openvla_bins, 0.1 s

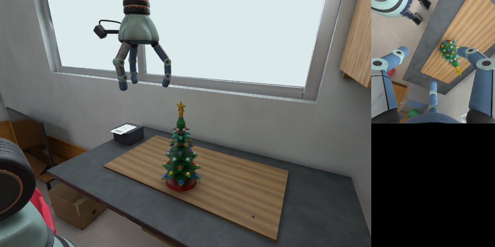R -112 -107 506, -1 94 34, 50 -29 82, 103, tips 0 -60 147, 51 30 147, -51 30 147. Base. Camera 482, 0 -93 -36

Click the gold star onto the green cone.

done
